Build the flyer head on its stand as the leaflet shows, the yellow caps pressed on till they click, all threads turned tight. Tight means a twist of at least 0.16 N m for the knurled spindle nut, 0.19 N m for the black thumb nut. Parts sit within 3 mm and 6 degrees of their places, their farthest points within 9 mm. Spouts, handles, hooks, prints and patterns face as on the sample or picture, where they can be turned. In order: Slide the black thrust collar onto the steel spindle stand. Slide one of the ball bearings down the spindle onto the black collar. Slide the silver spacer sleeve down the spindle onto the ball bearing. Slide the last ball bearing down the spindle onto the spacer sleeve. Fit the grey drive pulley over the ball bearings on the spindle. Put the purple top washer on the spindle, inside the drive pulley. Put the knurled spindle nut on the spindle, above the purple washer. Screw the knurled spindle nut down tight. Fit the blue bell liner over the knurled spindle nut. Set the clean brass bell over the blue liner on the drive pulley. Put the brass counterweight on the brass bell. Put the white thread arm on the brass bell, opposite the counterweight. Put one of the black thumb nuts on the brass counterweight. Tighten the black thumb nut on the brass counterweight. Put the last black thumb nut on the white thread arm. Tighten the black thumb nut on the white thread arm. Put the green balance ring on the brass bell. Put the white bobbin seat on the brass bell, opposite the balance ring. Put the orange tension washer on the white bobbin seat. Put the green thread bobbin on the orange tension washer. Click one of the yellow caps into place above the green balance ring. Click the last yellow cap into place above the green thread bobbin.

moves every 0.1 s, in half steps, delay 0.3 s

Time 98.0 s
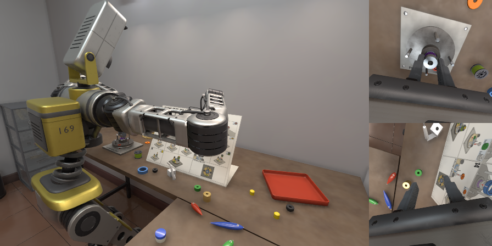C516 R517583419483598501508500600055e513537348 L411599506500600500568500427028e347522532

L498500501500608500500
L498500501500608500500
L498500501500608500500
L498500501500608500500e504498499
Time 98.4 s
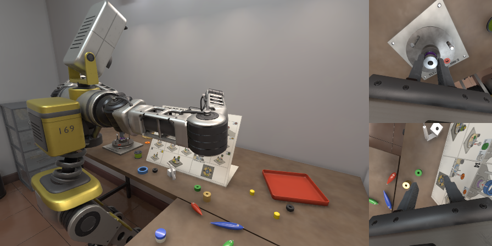C516 R517583419483598501508500600055e513538348 L411599506500600500493500400028e347522532

L498500501500606500500
L498500501500606500500
L498500501500608500500e504500499
L498500501502608499500
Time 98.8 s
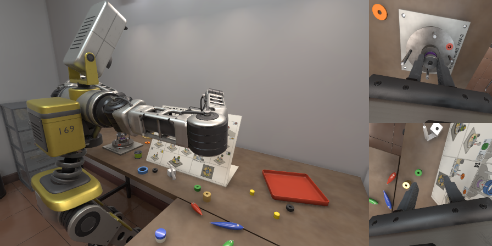C516 R517583419483598501508500600055e513537348 L411599506500600500423500437028e346522532

L500500500502608499500
L500500500500608500500e502498499
L500500500500608500500
L500500500500608500500
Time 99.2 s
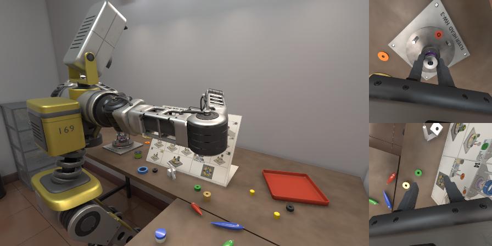C516 R517583419483598501508500600055e513537348 L411599506500600500401500512028e346523532

L500500500500608500500e500498500
L500500500500608500500
L500500500500606500500
L500500500500590500500e502498499
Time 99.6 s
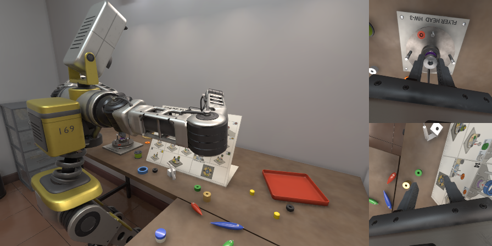C516 R517583419483598501508500600055e513538348 L410599506500600500441500581028e346523532

L500500500500568500500
L500500500500538500500
L500500500500514500500
hold
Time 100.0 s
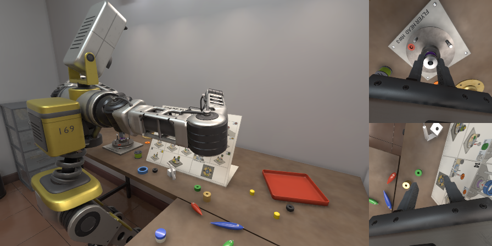C516 R517583419483598501508500600055e513538348 L410599506500600500509500600028e347522532

hold
L500500500500500500510
L500500500500500500506
hold
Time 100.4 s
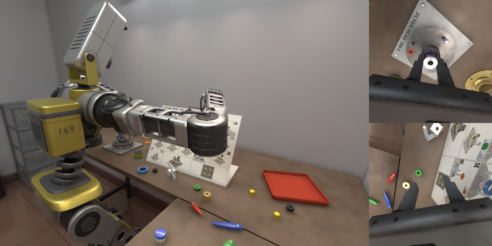C516 R517583419483598501508500600055e513538348 L410599506500600500521500598028e347523532

hold
L500500500500494500500
L500500500500472500500
L500500500500446500500
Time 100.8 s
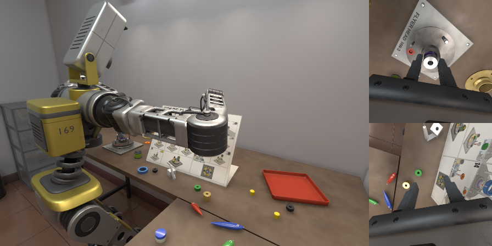C516 R517583419483598501508500600055e513538348 L410599506500600500521500598034e347523532

L500500500500420500500e500496500
L500500500500402500500
L500500500500394500500
L500500500500392500500e500498500
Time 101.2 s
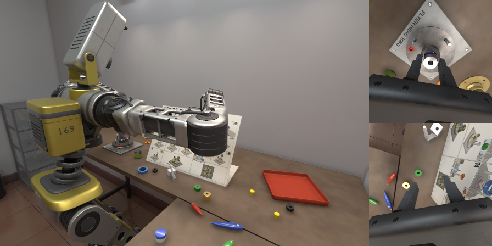C516 R517583419483598501508500600055e513538348 L410599506500600500492500600034e346523532

L500500500500392500500
L500500500500392500500
L500500500500392500500e500498500
L500500500500392500500
